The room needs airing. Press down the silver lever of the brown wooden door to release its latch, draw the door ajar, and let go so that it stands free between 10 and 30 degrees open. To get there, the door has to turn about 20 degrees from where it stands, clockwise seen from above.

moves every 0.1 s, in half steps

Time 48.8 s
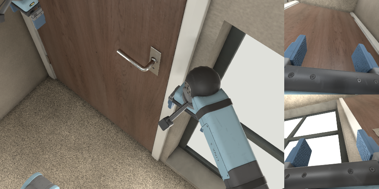C565 R541711335500600500422500563094e569680240 L419726425500600500422500563094e323692401

hold
R492504507504504500500 L496494495
R483508518511512500500 L490484487
R473512530515520500500 L479468476
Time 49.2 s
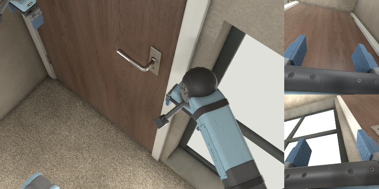C565 R538712337500600506427496568094e569680240 L418723423500600500422500563094e322692401

R465518540520526502500 L470454465
R462520544525528503500 L463444457
R462520544526528500500 L461438451
R460520544524528501500 L461438451
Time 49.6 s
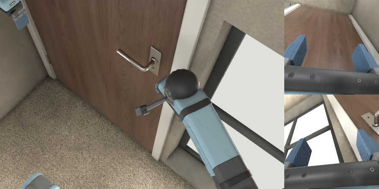C565 R530716347502597523443482580094e569683244 L410710413500600501422500563094e315690397

R460520544525528503500 L462440455
R462520546525528503500 L470454465
R462520544524530501500e492506527 L479466476
R462520544524530501500e489502531 L488482486
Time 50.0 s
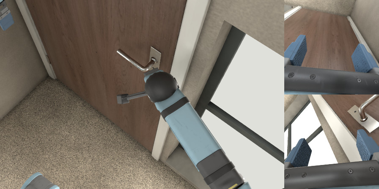C565 R521721357508592540462466586094e567685250 L404701406500600500422500563094e310688395

R462518546527528502500
R463520543526528500500
R463520543524528501500
R463518543525528503500
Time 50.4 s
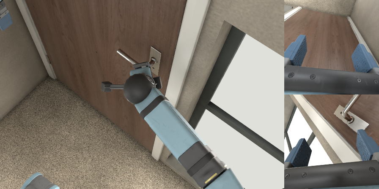C565 R513725366517583554481449584094e564687259 L404701405500600500422500563094e310688395

R463516543525530503500
R463518541524530501500
R463518543524528501500
R463518543526528500500
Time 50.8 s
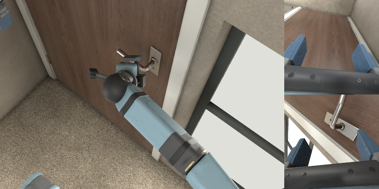C565 R505729376529572563500434575094e558692270 L404701405500600500422500563094e310688395

R465518540526530500500
R465518540525530503500
R463518541525528503500
R463518541524528501500
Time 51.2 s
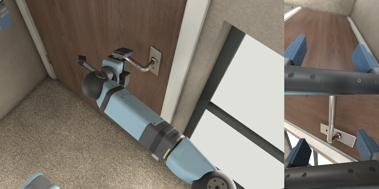C565 R497733385543560568516421559094e549698282 L404701405500600500422500563094e310688395

R464518538524528501500
R468514532522526500500
R476512525515520500500
R486506514509510501500
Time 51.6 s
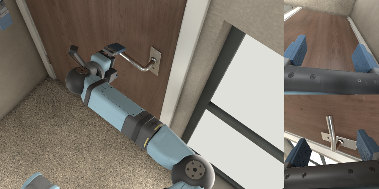C565 R490736392554551567526414544094e539703292 L404701405500600500422500563094e310688395

R496502506504504500500
hold
hold
R503502501500498500466
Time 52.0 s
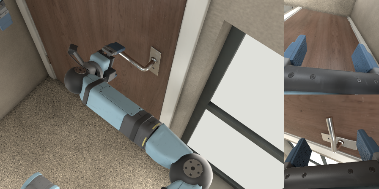C565 R490736392555550567526414543094e538704293 L404701405500600500422500563094e310688395

R515512516500500500500
R532526530e497488503
R538532541e492478507 Le499492498
R536528540e490490508
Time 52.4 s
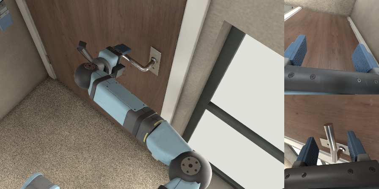C565 R497741399555550567527414543060e537702294 L404701406500600500422500563094e310688395

R524520527e495502504
R515514516500500500460e498510501
R508506510500500500460
R504500505500500500461
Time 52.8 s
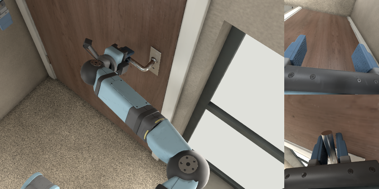C565 R500744403555550567527414543020e536703295 L404701406500600500422500563094e310687394

hold
R500498500
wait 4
R502502499496500495500
R502510499491500489500
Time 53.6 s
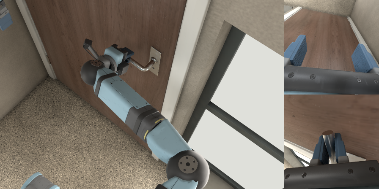C565 R500745402555550567526414543016e536703295 L404701405500600500422500563094e310687394

R505520496482500477500
R507526495475500471500
R509528494475500469500
R510526492473500470500
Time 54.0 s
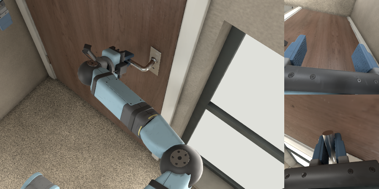C565 R501749402564548560511417555016e531701298 L404701405500600500422500563094e310687394

R511526491472500468500
R515526490472500468500
R516524487472500468500
R516522487473502470500
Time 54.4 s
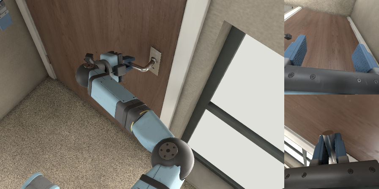C565 R503754400574543552494427568016e526700302 L404701406500600500422500563094e310687394

R516520487473502472500
R515518483476502473500
R507512480481504480500
R495506478
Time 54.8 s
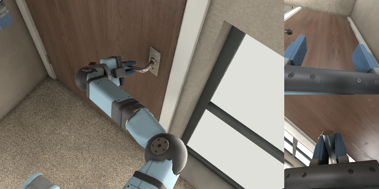C565 R504757398580537547483438577016e523699304 L404701406500600500422500563094e310687394

R479496474502508504500
R465488471511510517500e500488500
R452484466518510523500e496472502
R446482462519512525500e496478502
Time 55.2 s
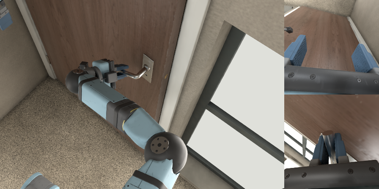C565 R496755392579541546496429571016e522696304 L404701406500600500422500563094e310687394

R442480459521512524500e494478502
R444480462521510524500e493476503
R444480464522510523500e493480503
R442480463522510521500e487474505
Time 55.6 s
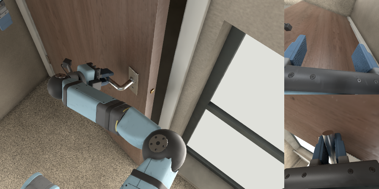C565 R483750384575547547517418555016e521692304 L404701405500600500422500563094e310687394

R443482465521510520500e485478506
R445484466518508518500e483480507
R450488468514506514500e479470506
R454494471507506508500e474482511
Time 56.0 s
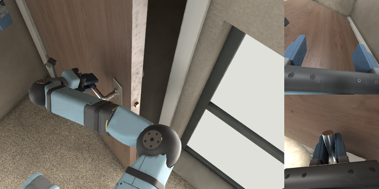C565 R471746377573549548532414539016e517687306 L404701405500600500422500563094e310687394

R460498475504504505500
R463498478504504505500
R469498482503502503500e481494508
R475500486503502503500e481482506
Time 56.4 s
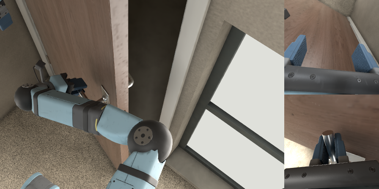C565 R463745372574550546537414534016e512687308 L404701405500600500422500563094e310687394

R480500489e483482505
R484500492501500502500e484484504
R487500495503500503500e490488502
R492498497e498498501
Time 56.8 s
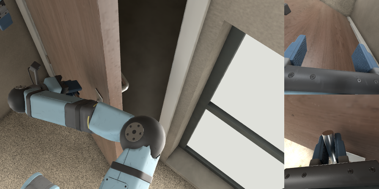C565 R460744370575550544538414532016e508683309 L404701405500600500422500563094e310687394

R495498498e502500499
hold
hold
hold
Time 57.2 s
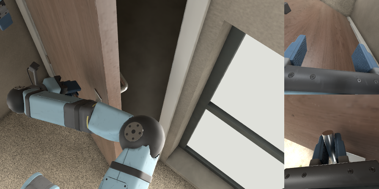C565 R459745370574550544538414532016e508683309 L404701406500600500422500563094e310687394

hold
hold
R497496499
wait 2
R497496499503498503540
R495494498503498503540
R494494496503498501540
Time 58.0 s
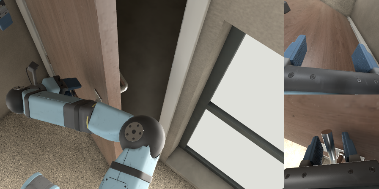C565 R458744370574550545539413532052e508683309 L404701405500600500422500563094e310687394

R494498496501500502540
R486492493501500502537
R475484486
R457472474e463456504
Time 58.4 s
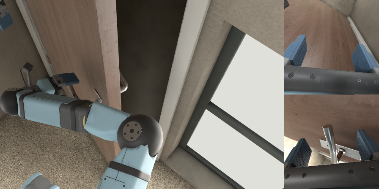C565 R454741367573550546540414531094e507682310 L404701405500600500422500563094e310687394

R444462464e445430503
R439458462e442434502
R443462467e445442498
R456470472e453450495
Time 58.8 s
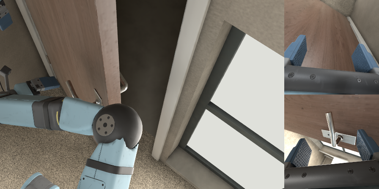C565 R442732359573550546539414531094e495668310 L404701405500600500422500563094e310687394

R468478480e466468496
R483488490
hold
hold
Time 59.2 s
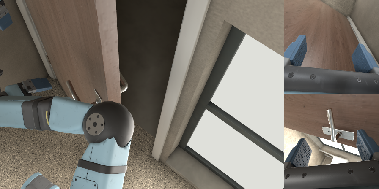C565 R438730357573550546539414531094e490664309 L404701405500600500422500563094e310687394

hold
hold
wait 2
R501502502
hold
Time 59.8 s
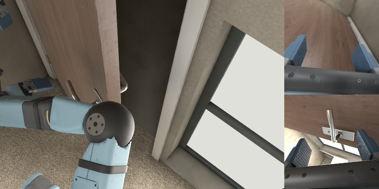C565 R439731357573550546539414531094e491664309 L404701405500600500422500563094e310687394

hold
hold
hold
hold
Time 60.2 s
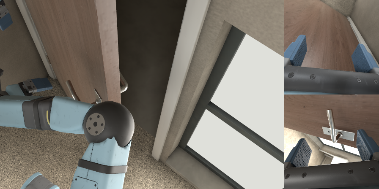C565 R439731357573550546539414531094e491664309 L404701405500600500422500563094e310687394

hold
hold
hold
hold
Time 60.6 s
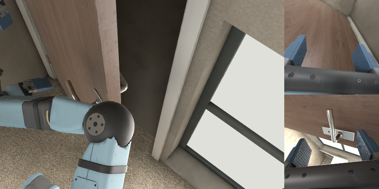C565 R439731357573550546539414531094e491664309 L404701405500600500422500563094e310687394

done
